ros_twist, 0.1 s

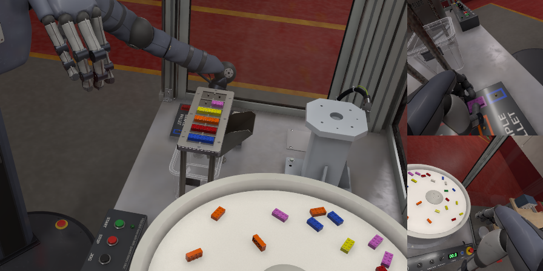R 611 -10 1380, 0 0 -100, 100 0 0, 96, tips 15 -12 123, 21 106 124, 4 106 125, -13 107 122, -28 104 102. L 243 562 744, -27 -22 -94, -62 78 0, 4, tips 18 -33 107, 18 -61 108, 6 -43 74, -10 -41 66, -21 -39 60. Base. Camera 1146 -297 1721, -55 56 -62, 68 73 6

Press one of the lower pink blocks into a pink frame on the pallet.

right_twist: {linear: {x: 0.000, y: 0.000, z: 0.000}, angular: {x: 0.00, y: 0.00, z: 0.00}}
right_gripper: {position: 0.096}
right_thumb: {thumb_x: 0.000, thumb_y: 0.000, thumb_z: 0.000}
right_index: {index_x: 0.000, index_y: 0.000, index_z: 0.000}
right_middle: {middle_x: 0.000, middle_y: 0.000, middle_z: 0.000}
right_ring: {ring_x: 0.000, ring_y: 0.000, ring_z: 0.000}
right_little: {little_x: 0.000, little_y: 0.000, little_z: 0.000}
left_twist: {linear: {x: 0.009, y: 0.026, z: 0.174}, angular: {x: 0.09, y: -0.17, z: 0.00}}
left_gripper: {position: 0.011}
left_thumb: {thumb_x: 0.000, thumb_y: 0.000, thumb_z: 0.000}
left_index: {index_x: 0.000, index_y: 0.000, index_z: 0.000}
left_middle: {middle_x: 0.000, middle_y: 0.000, middle_z: 0.000}
left_ring: {ring_x: 0.000, ring_y: 0.000, ring_z: 0.000}
left_little: {little_x: 0.000, little_y: 0.000, little_z: 0.000}
cmd_vel: {linear: {x: 0.000, y: 0.000}, angular: {z: 0.00}}
